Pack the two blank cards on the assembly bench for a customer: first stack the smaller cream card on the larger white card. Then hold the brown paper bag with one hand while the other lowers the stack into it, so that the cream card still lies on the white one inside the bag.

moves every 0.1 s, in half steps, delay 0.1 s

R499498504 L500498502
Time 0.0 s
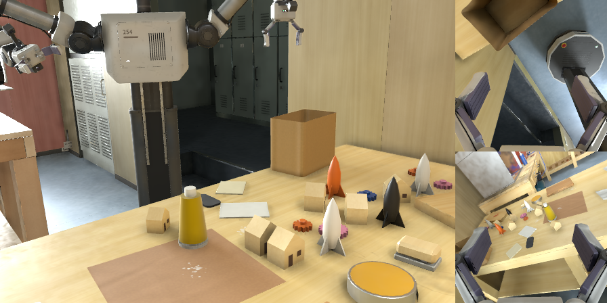C514 R367505549573507432436544436096e281448623 L546501597500600500401500486096e546422672

R499502504 L500502502
R500514502e505512495 L499514504e499514496
R500528502e505528497 L499530504e499532496
R500542502e505542497 L500544502e499544496
R500550502e506544491 L500552502e501546494
R498554502e506546487 L500554502e503548494
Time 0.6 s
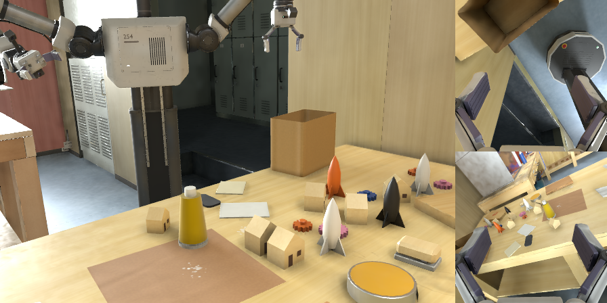C514 R367510549573507432436544436096e281454622 L546507597500600500401500486096e546428672

R498548502e506542491 L500548502e501546496
R499544504e505540493 L499542504e499542496
R499542504e505540495 L499540504e499542496
R499540504e505540497 L499542504e499542496
R500538502e505538497 L500540502e497542495
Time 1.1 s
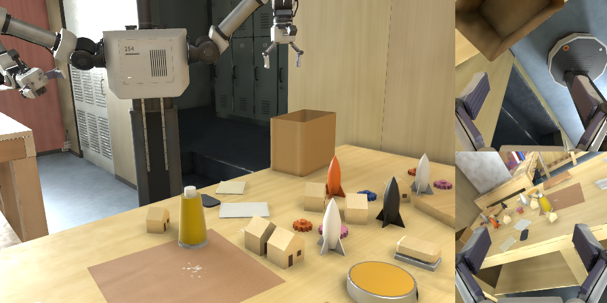C514 R367524549573507432436544436096e282466621 L546520597500600500401500486096e547440672

R500542502e505540497 L500542502e497542495
R500540502e502542498 L500538502e497542495
R497530504e499542508 L500530502e494538499
R497516504e499526506 L500516502e494524497
L499504504
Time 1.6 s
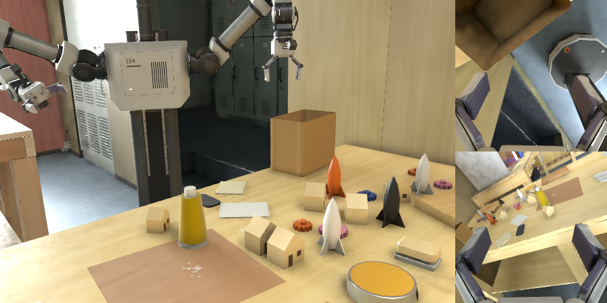C514 R367534549573507432436544436096e281477622 L546531597500600500401500486096e546451672

hold
hold
R500500502
hold
L506500491498496498500
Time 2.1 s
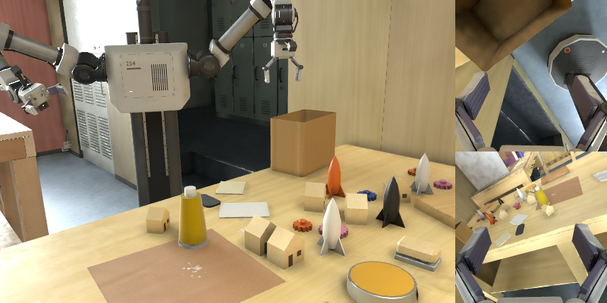C514 R367534549573507432436544436096e281478623 L546531597500600500401500486096e546452672

L513502472499490496497
L524508445497482493500
L533512421496476491495
L536516403494474487500
L533518394493474484500
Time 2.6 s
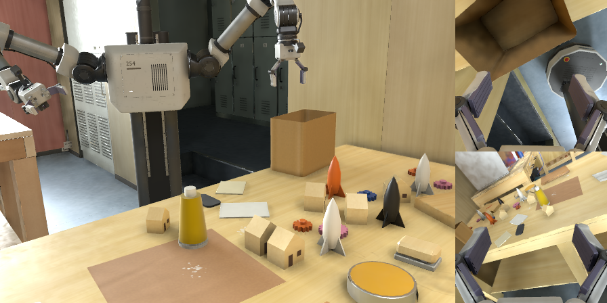C514 R367534549573507432436544437096e281478622 L551533587504600499403504475091e541450660

L524522390489478484500
L516526389486482485496
L505530391486486485500
L497536392484488485500
L487540394484492487500
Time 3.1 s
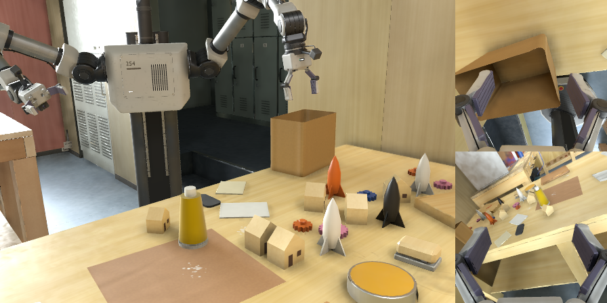C514 R367535549573507432436544437096e281478623 L557539558517598494411513457087e528455632

L480542395484496489496
L471546399483498491500
L462550404483500493500
L453554408483502495500
L447554413485502495500
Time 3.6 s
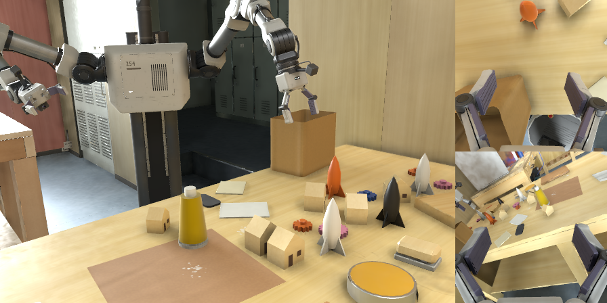C514 R367535549573507432436544437096e281479623 L551551531527595484414516451083e515469610

L441556420484504497500
L436558426484504499496
L433558431484506501500
L426560436486506501497
L423562441485506503500
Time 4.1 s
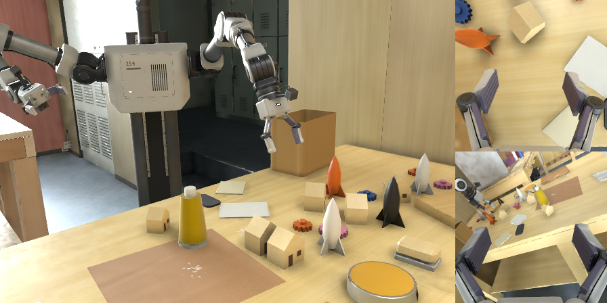C514 R367535549573507432436544437096e281479623 L536566510528592472413512451079e503486597

L418562447487506506500
L415562452487508506500
L416562458487508506500
L432562470489506506500
L451562479491504506500
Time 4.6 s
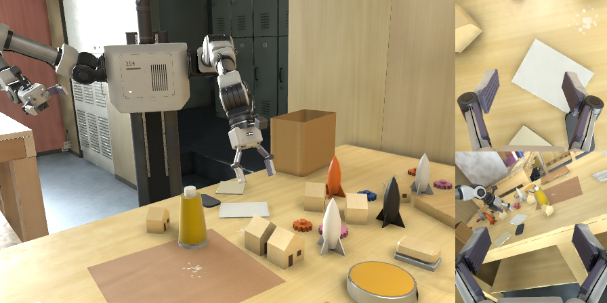C514 R367535549573507432436544437096e281479623 L515583496523589462411504455077e491504590

L474556489
L488546498
L498530502
L501512504
hold
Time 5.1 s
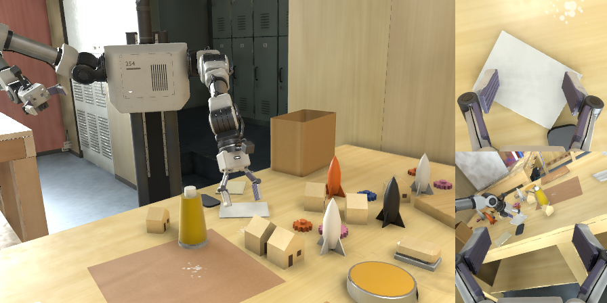C514 R367535549573507432436544436096e281479623 L507596493520588458410500457077e488518589

hold
hold
L501498504
hold
L503504507
L505508507
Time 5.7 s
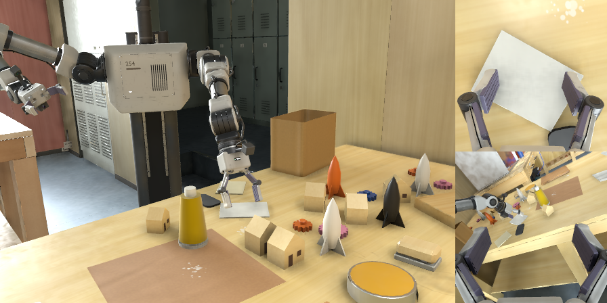C514 R367535549573507432436544436096e281479623 L507596492520588458410500457077e488518589

L505510507
L505508507
L505508507
L503508507
L501510506
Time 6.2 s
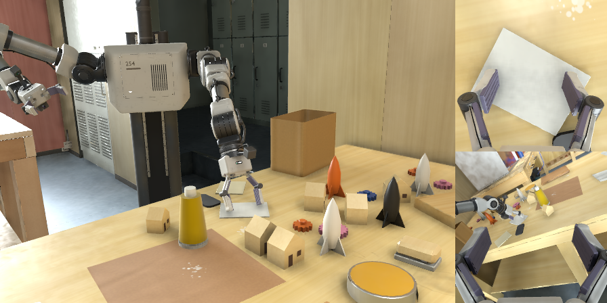C514 R367535549573507432436544436096e281479623 L508599493520588458410500457077e489520589

L501498504500500500497
L501498504500500500509
hold
hold
hold
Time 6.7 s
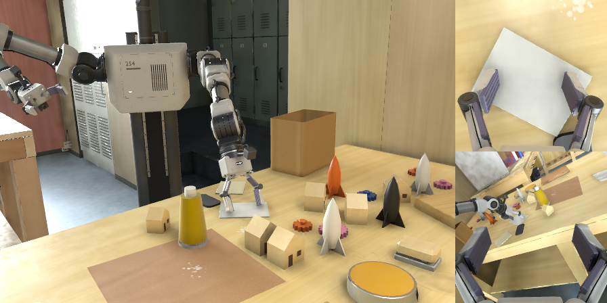C514 R367535549573507432436544436096e281479623 L509599493521588458410500457077e489520589

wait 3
L501500504500502500500
L505500507500508500500
L512502510500514500500
L520502512500520502500
L524502514500524500500
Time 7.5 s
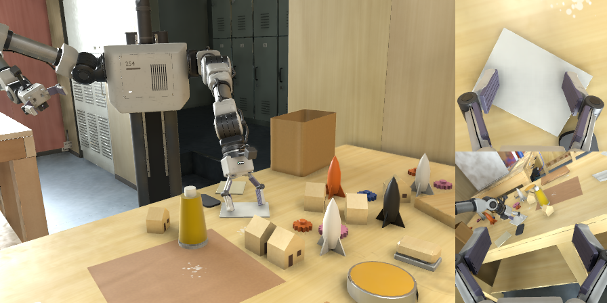C514 R366535549573507432436544436096e281479623 L510599494518588456407500463077e490519589

L526502515500526500500
L524504514500526500500
L524504514500526500500
L522506514500526500500
L522506514500528500500
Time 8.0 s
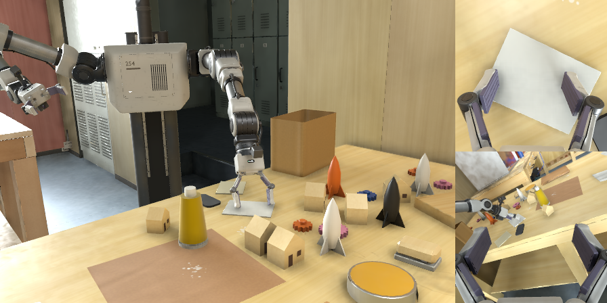C514 R366535549573507432436544436096e281478623 L515599496507588453401500485077e497514590

L521506516502528500500
L519508518502526498500
L517510519500526498500
L517512519500528500500
L519512520502528500500
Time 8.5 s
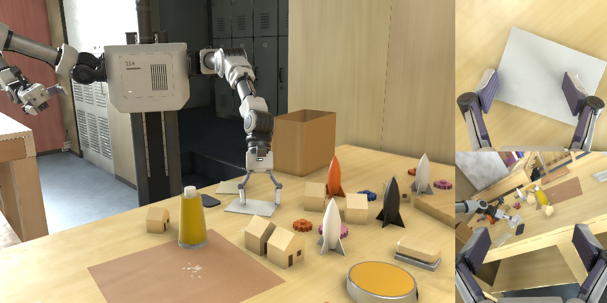C514 R366535549573507432436544436096e281478623 L519600499496588452400500509078e503513591

L518514522502528498500
L516514523500526498500
L513516521500524498500
L511516518502520498500
L509516516502512498500
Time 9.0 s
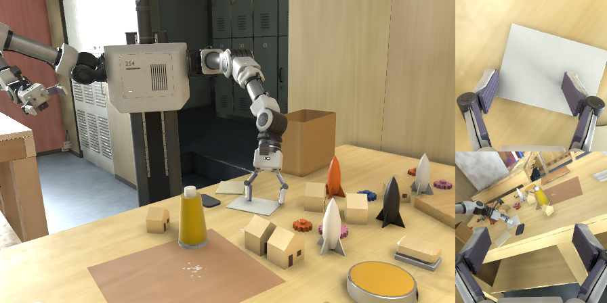C514 R366535549573507432436544436096e281478623 L522600502485588454405499530078e509514593

hold
hold
hold
L503488505
L500476512502500498503
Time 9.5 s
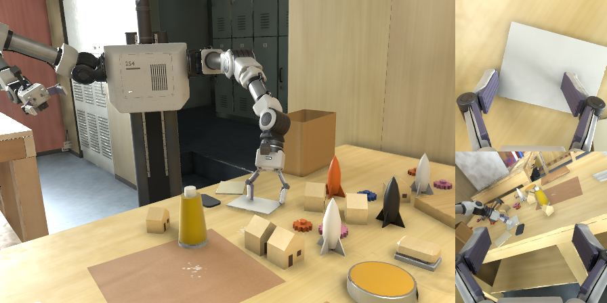C514 R366535549573507432436544436096e281478622 L523600503483588455406499533078e510514593

L481472535504496499504
L459478570508490499507
L445484592510486500500
R499498506 L442494597513484498511
L442502599514484499500
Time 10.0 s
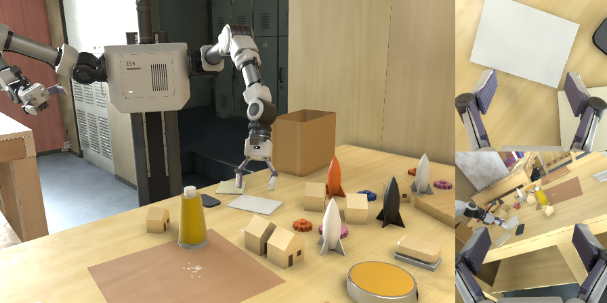C514 R366534549573507432436544436096e280479623 L515595517487590459403498526081e508495596

L442504597515486497515
R500498502 L450508588513488494500
L456514577509490494500
L471526548507494497500
R502498502 L488532520
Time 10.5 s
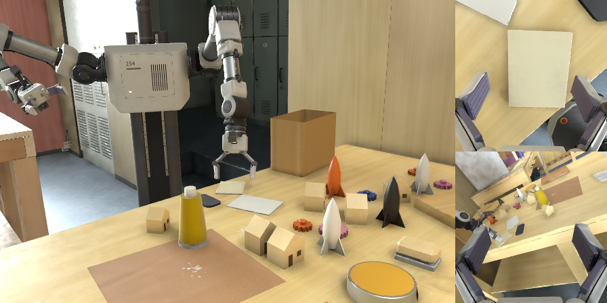C514 R366535549573507432436544436096e281479623 L501597539496594467401501515096e498479598

L499526506
hold
hold
hold
hold
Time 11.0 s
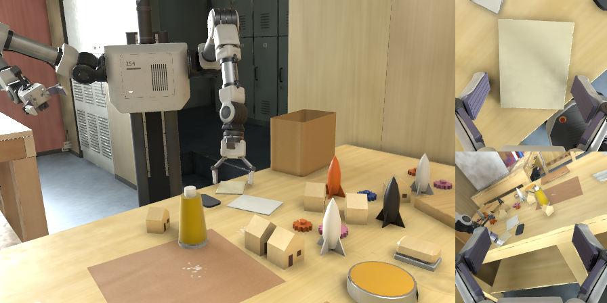C514 R367535549573507432436544436096e281479623 L501601540496595468401500514096e497482597

hold
L501502504
hold
L501500506
hold
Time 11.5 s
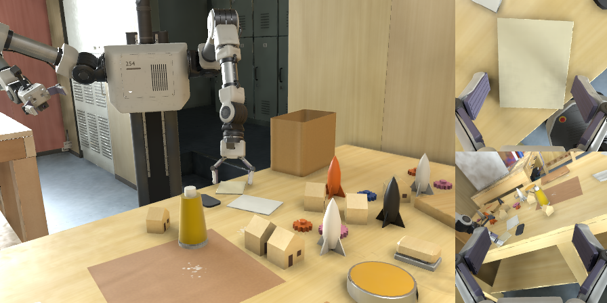C514 R367535549573507432436544436096e281478623 L501602540496595468401500514096e497482597

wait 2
L502502502
L500506500
L498508498
L498510498
L501500504
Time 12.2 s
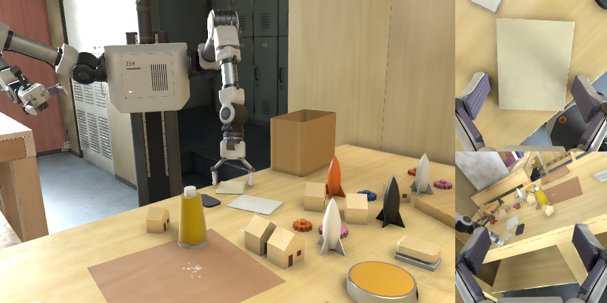C514 R367535549573507432436544436096e281478623 L500602540495595468401500514096e497483597

L502500502
hold
hold
hold
hold
